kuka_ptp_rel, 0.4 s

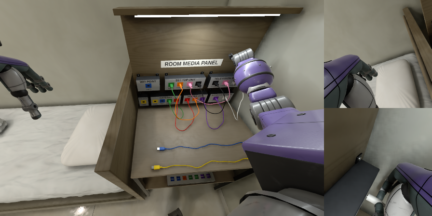R joints 55 53 4 58 4 -89 80, 429 -712 992, 19 -7 -98, -34 -94 0, 0, tips 16 36 106, 19 56 109, 7 45 62, -10 44 56. L joints 98 45 -50 122 63 -107 61, 466 153 1188, 0 0 -100, -100 0 0, 96, tips 15 12 123, 21 -106 124, 4 -106 125, -13 -107 122. Torso joints 484. Base. Head -27 46. Camera 128 -36 1376, 62 -31 -72, -45 -89 0

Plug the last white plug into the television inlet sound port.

R: PTP_REL {A1 0.73, A2 -0.16, A3 -0.35, A4 -0.80, A5 -0.28, A6 0.36, A7 -0.10}
